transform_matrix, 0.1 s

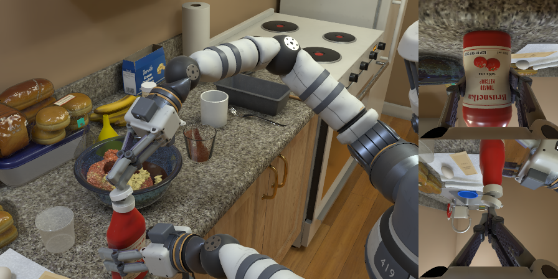R 560 -129 240, 61 62 -50, -71 70 0, 0. L 562 -130 77, 65 -65 -39, 71 71 0, 68. Camera 549 503 685, -20 -83 -52, -97 22 1
right matrix: -0.349 -0.712 0.610 0.560 -0.352 0.702 0.618 -0.129 -0.869 0.001 -0.496 0.240; gripper: 0.000
left matrix: -0.278 0.706 0.651 0.562 0.278 0.708 -0.649 -0.130 -0.919 0.000 -0.393 0.077; gripper: 0.068

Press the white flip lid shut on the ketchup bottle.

right matrix: -0.350 -0.714 0.607 0.557 -0.353 0.700 0.621 -0.125 -0.868 0.003 -0.497 0.230
left matrix: -0.280 0.706 0.651 0.562 0.278 0.709 -0.649 -0.130 -0.919 -0.001 -0.394 0.078; gripper: 0.062
